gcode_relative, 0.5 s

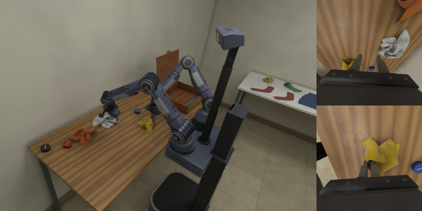R 395 18 91, 0 0 -100, 100 0 0, 9. L 541 282 171, 12 -35 -93, 99 4 11, 44. Base. Camera -261 1013 1006, 44 -71 -55, -80 -59 11

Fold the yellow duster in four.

T1 G91 G1 X13.9 Y-0.3 Z50.8 A0.0 B0.0 C0.0 S4.7
T2 G91 G1 X-24.6 Y-19.5 Z3.5 A-13.7 B1.6 C-0.9 S43.6
